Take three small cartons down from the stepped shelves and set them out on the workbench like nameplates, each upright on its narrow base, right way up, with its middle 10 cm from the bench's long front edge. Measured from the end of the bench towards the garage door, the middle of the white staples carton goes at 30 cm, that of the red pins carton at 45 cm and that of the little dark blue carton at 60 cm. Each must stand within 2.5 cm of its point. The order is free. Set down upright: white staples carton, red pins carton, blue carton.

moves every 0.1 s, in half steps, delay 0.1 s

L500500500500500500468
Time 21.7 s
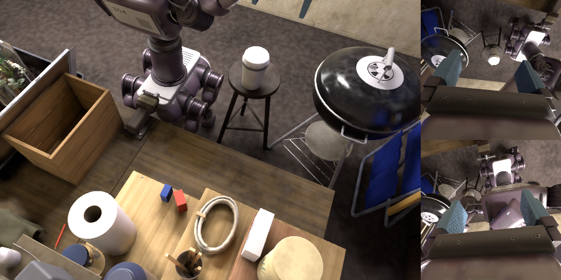C559 R430595439500600500410500543094e354579465 L538597392501600500409501541094e559593465

L500506490e506508489
L499514475498500502500e516520471
L497526451493500505500e518526459
L498536428487500506500
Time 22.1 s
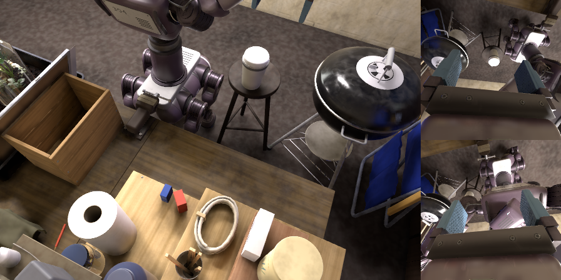C559 R430595439500600500410500543094e354579465 L538598389500600499409500541089e560595463

L495544411480500508500
L494548403475500511500
L496550397473500511500
L496552393473500511500
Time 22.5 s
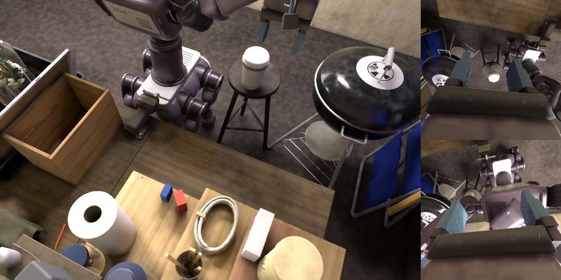C559 R430595439500600500410500543094e354579465 L537608370493598484409500541062e563601453

L494552393473500511500
L494552395473500511500
L496550395473500511500
L496550395473500513500
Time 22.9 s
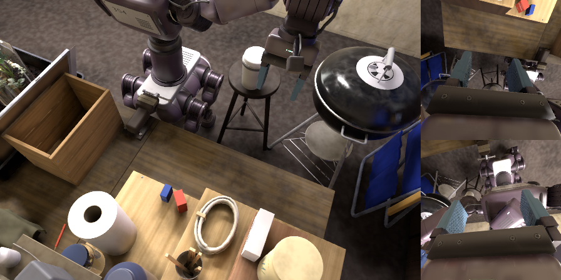C559 R430595439500600500410500543094e354579465 L537618348485593467409500541062e566608442

L494550395473500513500
L494550397471500511500
L496550397471500511500
L495548399473498511500
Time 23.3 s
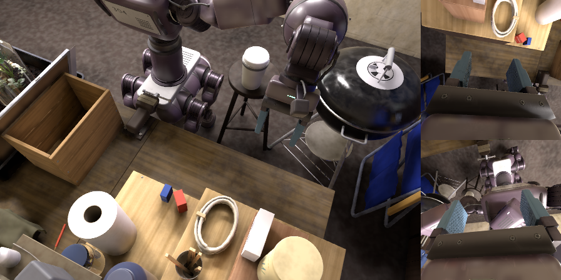C559 R430595439500600500410500543094e354579465 L536629327477584450409500541062e566617431

L496544407476498510500
L495538420478500508500
L498528438484500507500
L499520455491500504500
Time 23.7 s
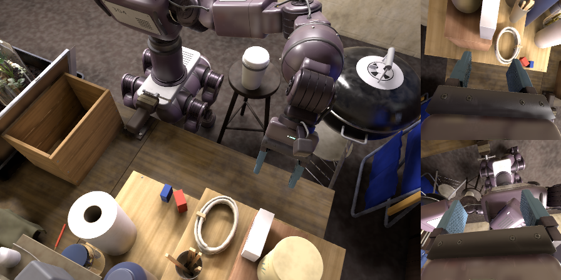C559 R430595439500600500410500543094e354579465 L535638308472573438409500541062e564626420

L499512473
L498506487498500500500
L500500498
hold
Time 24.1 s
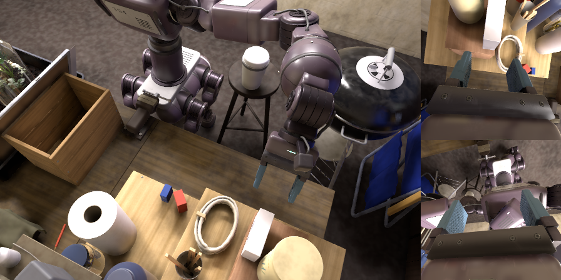C559 R430595439500600500410500543094e354579465 L535640303471571436409500541062e563631415

hold
L497506493
L493510482
L488518469
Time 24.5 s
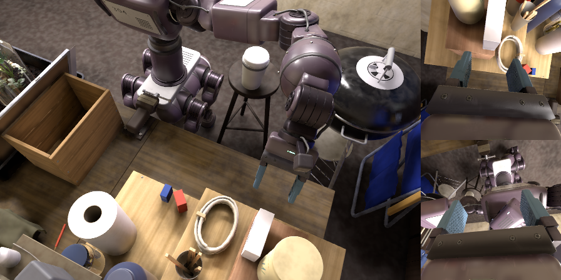C559 R430595439500600500410500543094e354579465 L535640303471571435409500541062e563631415

L482524458500502500500
L478528455
L478528457
L481526464
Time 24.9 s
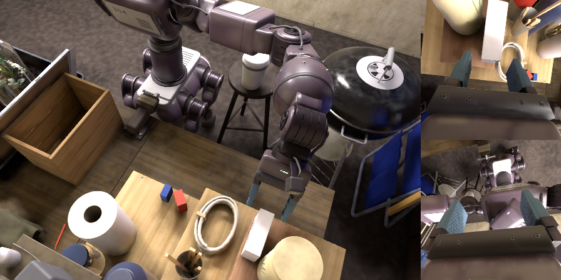C559 R430595439500600501409500543094e354579465 L532646294470571436409500542062e558639406

L486522469
L489518475
L491516482
L494510489
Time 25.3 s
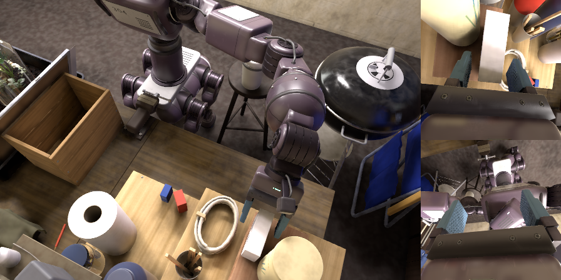C559 R430595439500600500410500543094e354579465 L529650288470571436409500542062e553643400

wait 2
L500500500500500500460
L500500500500500500460
L498500500500500500460
hold
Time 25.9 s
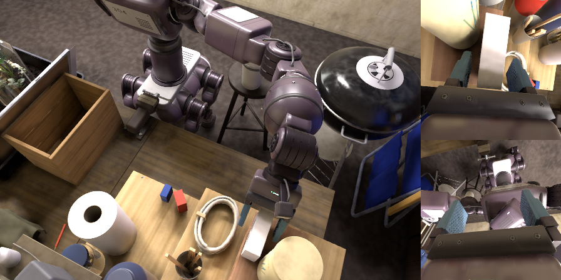C559 R430595439500600500410500543094e354579465 L528651287471571436409500541062e552644399

L500500500
L500500500500500500460
L500500500500500500462
hold
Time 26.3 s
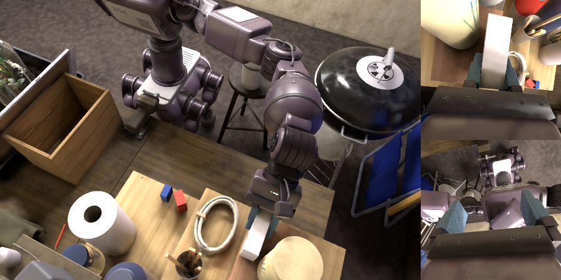C559 R430595439500600500410500543094e354579465 L528651287471571436409500541030e552644399

hold
Le498510498
Le497520495
Le495524493
Le493526493
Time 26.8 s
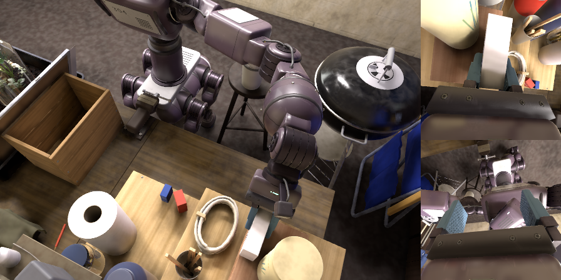C559 R430595439500600500410500543094e354579465 L528651287471571436409500541030e551646398

Le492528490
Le490528490
Le490528490
Le488528489
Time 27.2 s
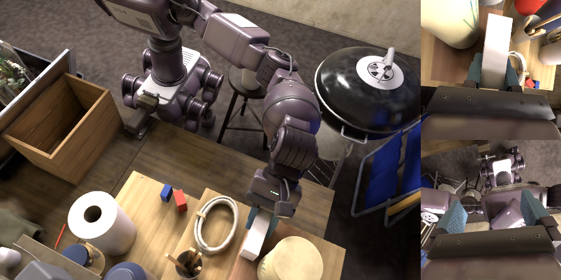C559 R430595439500600500410500543094e354579465 L529651287471571436409500541030e550652396

L498500500e486528489
Le484526489
L499492504
L502478513
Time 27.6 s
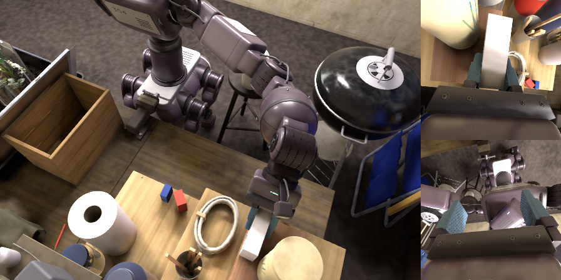C559 R430595439500600500410500543094e354579465 L528651287471571436409500541030e547657394

L505470536500504500500
L510470565500508500500e549502542
L512478584500516502500
L511488590500524502500
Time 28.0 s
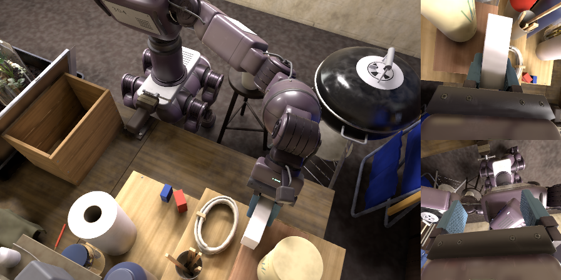C559 R430595439500600500410500543094e354579465 L529646294469571436410500543030e552657398

L509500591500530500500
L511508592502534500500
L513522590502538500500e533552541
L514540584502540500500
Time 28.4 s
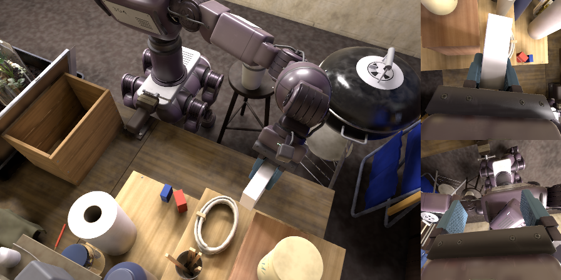C559 R430595439500600501410500543094e354579465 L531645311459571442418501558030e564661410

L514558574500540500500e521568539
L514572562500538502500e517564538
L513582549502538502500e508564530
L513590537502540500500
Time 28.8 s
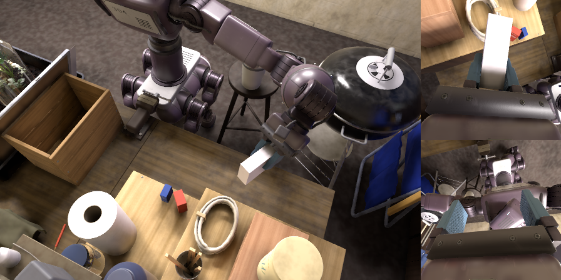C559 R430595439500600501410500543094e354579465 L534656329444571457440501580030e568675418

L511596527500540500500
L512596523500540500500
L512594523500538500500
L510594520500538500500
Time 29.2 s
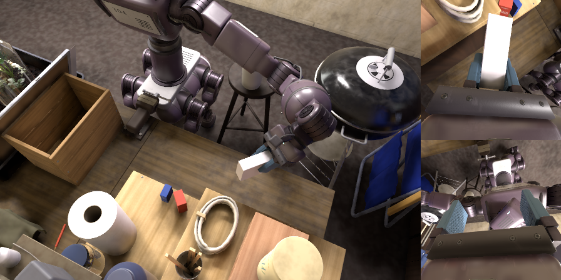C559 R430595439500600501410500543094e354579465 L537675335434571475464500593030e568686422

L511596518500538500500e497522507
L511594518500538500500e504506509
L514592521500538500500e507496507
L513592525500538500500e505494505
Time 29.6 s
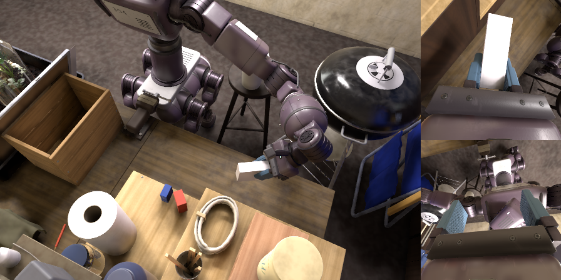C559 R430595439500600501410500543094e354579465 L539695339430571494491500600030e567691424

L513592527500538500500e502496502
L513592529500536500500e502496500
L512592533500536500500e500498498
L513592535500536500500e499500496
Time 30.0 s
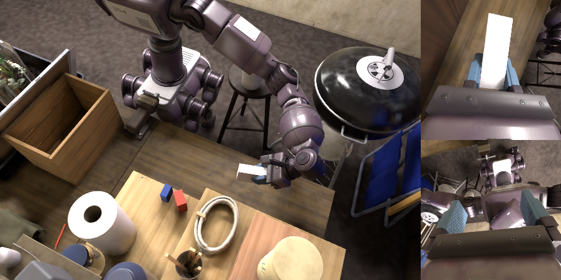C559 R430595439500600500410500543094e354579465 L542714345430570513519500598030e568690424

L512586535500530500500e496512499
L508576530500520500500e493522505
L506564524500512498500e493524505
L504546513e493518503
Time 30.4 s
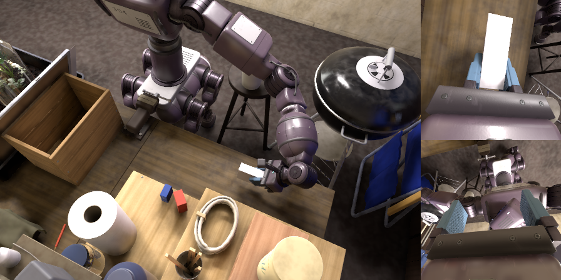C559 R430595439500600501410500543094e354579465 L544733352435570527539500592030e567693425

L501532506500502500500e494512501
hold
L500502500
hold
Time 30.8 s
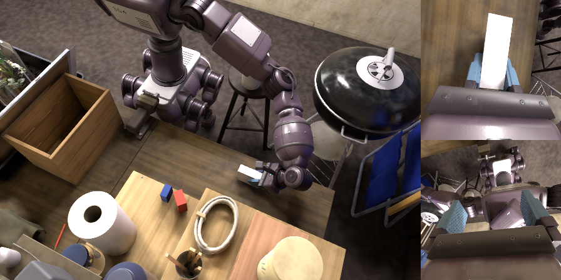C559 R430595439500600500410500543094e354579465 L544740353435571529541500591030e566696425

hold
L500502500
L500504500
L500508500
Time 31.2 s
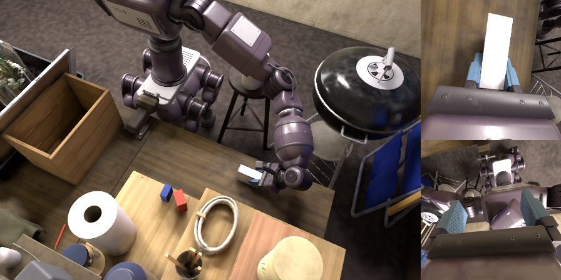C559 R430595439500600501410500543094e354579465 L544740353436571529541500591030e565696425

L500512500
L500512500
L500510500
L500500500
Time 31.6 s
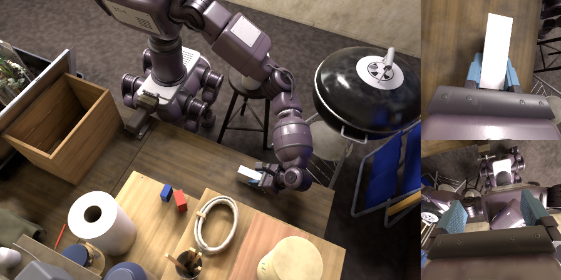C559 R430595439500600500410500543094e354579465 L544742353436571529541500591030e565696425

hold
hold
hold
hold
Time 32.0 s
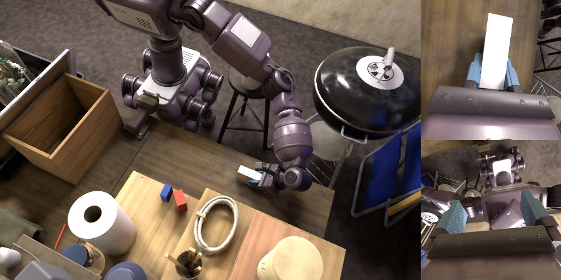C559 R430595439500600501410500543094e354579465 L545742353436571529541500591030e565696425

hold
L500500500500500500532
hold
hold
hold
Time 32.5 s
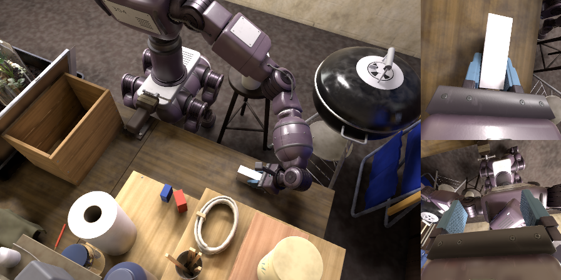C559 R430595439500600500410500543094e354579465 L544742353436571529541500591039e565696425

hold
hold
L496490501500500500510
L491474504
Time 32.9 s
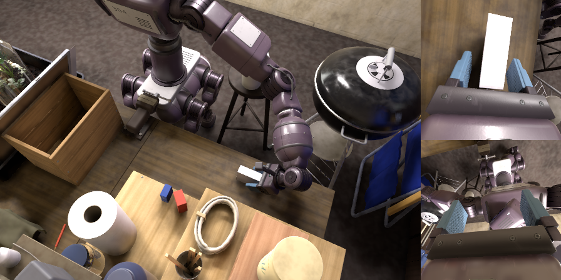C559 R430595439500600500410500543094e354579465 L544742353436571529541500591068e565696425

L482452509
L471432515
L460426517500492500500
L454436516498476498500
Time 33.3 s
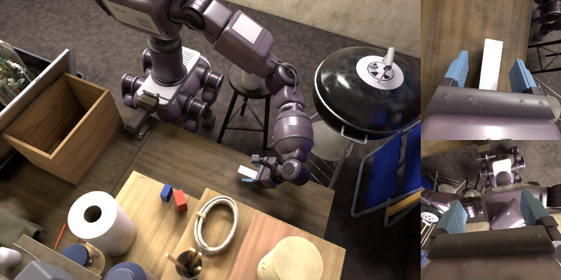C559 R430595439500600500410500543094e354579465 L541733355436571529541500591072e568693428

L457452512499466496500
L462466507499462496500
L467476500499460496500
L470480496499460494500
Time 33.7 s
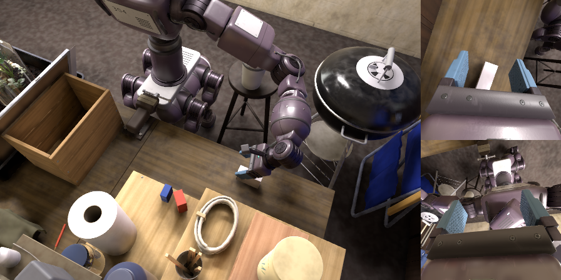C559 R430595439500600501410500543094e354579465 L531721358434574512518500598072e574691436

L472482497499460494500e515490527
L472482497499460496500
L473482495501460494500
L471482492501460494500
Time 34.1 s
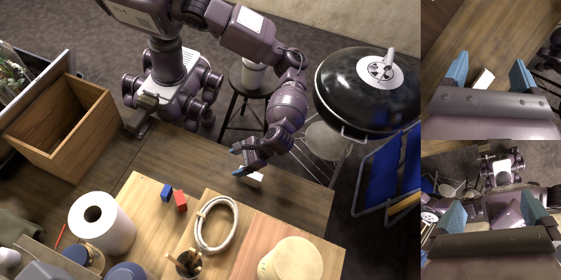C559 R430595439500600500410500543094e354579465 L525718357436576495492500600072e577690443

L471482490501460494500
L473482491501460494500
L474480489503460494500
L472482488503462494500
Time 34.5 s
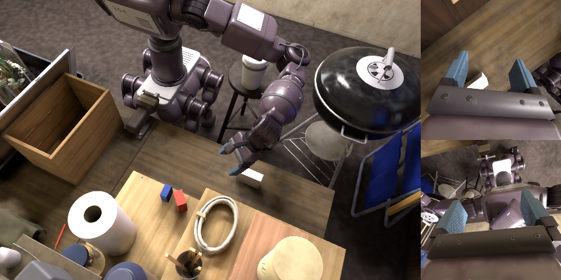C559 R430595439500600500410500543094e354579465 L519714355444580476461500592072e579687445

L472484488503462494500
L474484489503460494500
L476482489503460494500
L474482487503460496500e497466473
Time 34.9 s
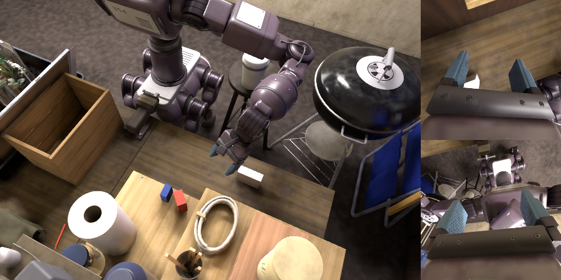C559 R430595439500600501410500543094e354579465 L513710352456582464436500577072e579681442

L474484487505460497500e494466468
L474484487505460497500e491464464
L474484487505460497500
L474484489507460497500
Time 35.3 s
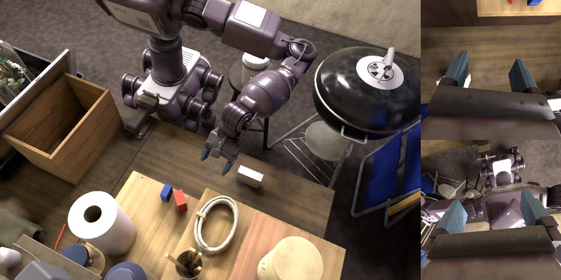C559 R430595439500600500410500543094e354579465 L507707350470585456417500556072e578674436

L474484487507460497500
L474486489507460497500
L474486489507462497500
L474486487506462499500
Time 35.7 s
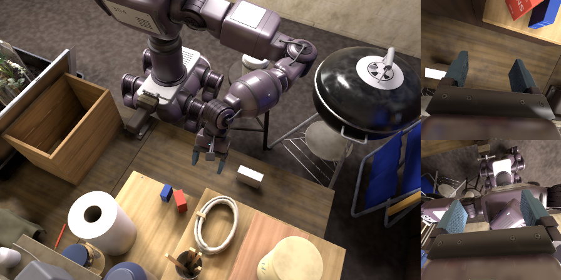C559 R430595439500600500410500543094e354579465 L502704347485587453405500530072e575667426

L472486486506460499500
L470488488506460499500
L470488488506462499500
L470492488506462501500
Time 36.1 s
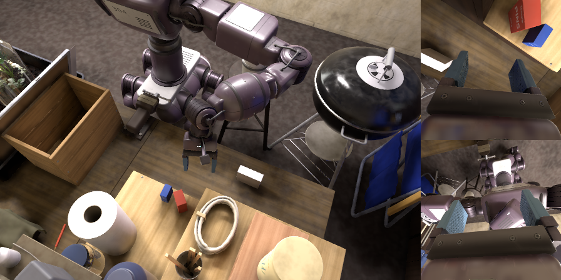C559 R430595439500600500410500543094e354579465 L496701344500589455400500501072e568663416

L470492488506460501500
L470492488506460501500
L468492488506462501500
L468494488506462501500
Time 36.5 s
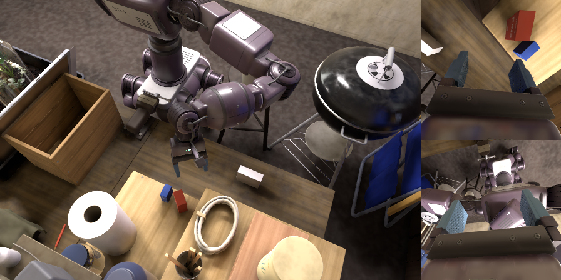C559 R430595439500600500410500543094e354579465 L490700342511591461404500473072e559670405

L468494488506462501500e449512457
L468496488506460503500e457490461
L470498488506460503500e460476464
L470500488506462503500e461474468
